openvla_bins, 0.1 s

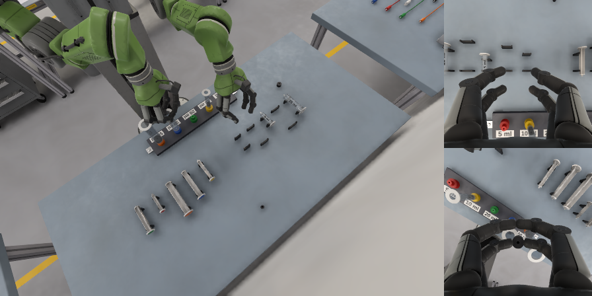R -157 -101 594, 19 43 88, -28 89 -37, 0, tips 18 -9 130, 18 4 130, -18 16 130, -18 -17 130. L 58 -115 644, 31 66 68, -80 57 -18, 42, tips 18 29 147, 18 -29 147, -18 -29 146, -18 29 147. Base. Camera 675, -7 -37 -93

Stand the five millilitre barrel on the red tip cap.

127 125 133 129 123 122 0 128 128 128 128 128 128 128 128 128 128 128 128 146 130 134 140 120 130 84 128 128 128 128 128 128 128 128 128 128 128 128 128 128 128
